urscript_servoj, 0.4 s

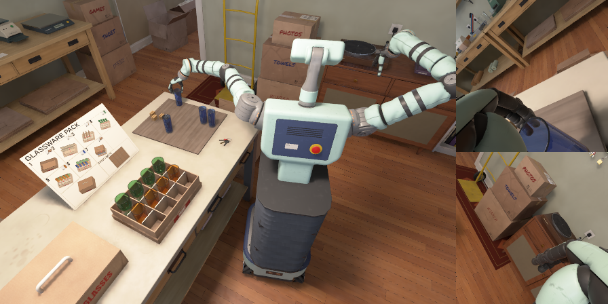R joints 39 133 -7 115 140 -71 49, 430 -347 1154, 0 0 -100, 100 0 0, 81, tips 13 -10 103, 18 89 104, 3 90 105. L joints 98 42 124 47 -114 -60 63, 498 716 891, 0 0 -100, 21 -98 0, 36, tips 13 -14 104, 18 -63 105, 4 -63 105. Torso joints 182. Base. Camera -826 162 1768, 69 12 -71, 17 -99 -1
servoj([0.6886, 2.3300, -0.1149, 2.0059, 2.4377, -1.2357, 0.8489]) # right
rq_move(0) # right
set_thumb([0.013, -0.010, 0.103]) # right
set_index([0.018, 0.089, 0.104]) # right
set_middle([0.003, 0.090, 0.105]) # right
servoj([1.7072, 0.7297, 2.1676, 0.8276, -1.9948, -1.0406, 1.1001]) # left
rq_move(140) # left
set_thumb([0.013, -0.014, 0.104]) # left
set_index([0.018, -0.063, 0.105]) # left
set_middle([0.004, -0.063, 0.105]) # left
set_torso([0.182])
set_base([0.000, 0.000, 0.0000])

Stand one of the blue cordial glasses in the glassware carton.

servoj([0.6880, 2.3297, -0.1154, 2.0074, 2.4360, -1.2342, 0.8495]) # right
servoj([1.8696, 0.6051, 2.1137, 1.2585, -1.9971, -0.9727, 1.0279]) # left
rq_move(186) # left
set_thumb([0.015, -0.033, 0.100]) # left
set_index([0.018, -0.049, 0.102]) # left
set_middle([0.004, -0.055, 0.103]) # left
set_base([0.000, 0.000, -0.0001])
